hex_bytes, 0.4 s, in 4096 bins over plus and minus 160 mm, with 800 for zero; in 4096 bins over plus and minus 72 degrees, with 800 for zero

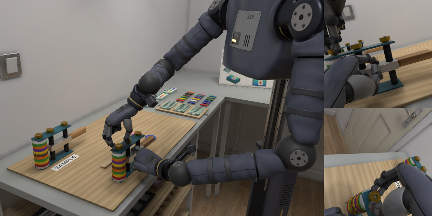R -125 430 804, 0 100 -1, -96 0 -29, 18, tips 15 30 124, 24 63 125, 6 62 126, -10 43 56, -22 42 51. L -45 531 850, -24 73 65, 77 54 -33, 0, tips 33 -78 94, 29 -110 121, 6 -40 64, -10 -37 59, -22 -38 54. Camera 1423, 1 35 94, 100 -4 0

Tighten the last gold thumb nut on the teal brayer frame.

7FB7FD7FA7FD805A89F928018107FD800800800800800800800800800800800800800800800800800800FFF80080080080A80680C800800800800800800800800800
